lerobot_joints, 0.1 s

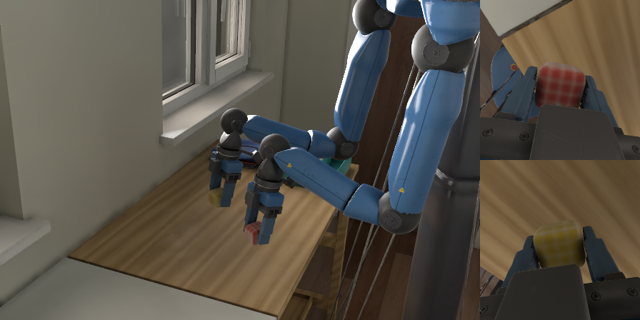R joints -5 2 107 4 -100 -21, 474 -166 157, 15 8 -98, 45 -89 0, 56. L joints -36 -1 111 -9 -105 60, 392 33 158, 16 8 -98, 45 -89 0, 56. Torso joints 766. Base. Camera 568 1264 875, -9 -92 -39, -100 8 4
{"right_j1.pos": -5.1, "right_j2.pos": 1.8, "right_j3.pos": 107.4, "right_j4.pos": 3.9, "right_j5.pos": -99.8, "right_j6.pos": -20.5, "right_grip.pos": 60, "left_j1.pos": -36.0, "left_j2.pos": -1.1, "left_j3.pos": 110.7, "left_j4.pos": -9.4, "left_j5.pos": -104.8, "left_j6.pos": 60.1, "left_grip.pos": 60, "t1.pos": 765.8, "forward.pos": 0.0, "left.pos": 0.0, "turn_left.pos": 0.0}

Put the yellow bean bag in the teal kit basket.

{"right_j1.pos": -4.9, "right_j2.pos": 1.8, "right_j3.pos": 107.4, "right_j4.pos": 4.0, "right_j5.pos": -99.9, "right_j6.pos": -20.7, "right_grip.pos": 57, "left_j1.pos": -36.1, "left_j2.pos": -1.0, "left_j3.pos": 110.7, "left_j4.pos": -9.4, "left_j5.pos": -104.9, "left_j6.pos": 60.2, "left_grip.pos": 57, "t1.pos": 765.9, "forward.pos": 0.0, "left.pos": -1.2, "turn_left.pos": -0.3}
